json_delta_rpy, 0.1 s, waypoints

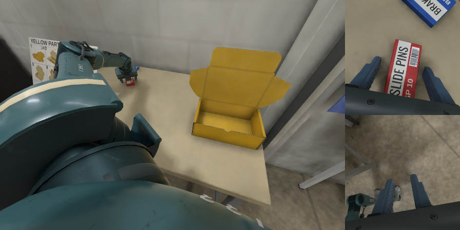R 410 -332 149, 18 1 -98, 2 -100 0, 29. L 313 858 17, 19 56 -81, 96 -29 3, 74. Base. Head 54 44. Camera 78 66 459, 42 58 -69, 81 -59 0

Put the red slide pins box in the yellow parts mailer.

{"right": {"position": {"x": -0.5, "y": -0.1, "z": -0.5}}, "left": {"position": {"x": 1.2, "y": 1.6, "z": -4.0}, "grip": 0.38}, "base": {"forward": -0.7, "left": 0.8, "turn_left": 0.0}, "head": {"pan": -0.1, "tilt": 0.0}}
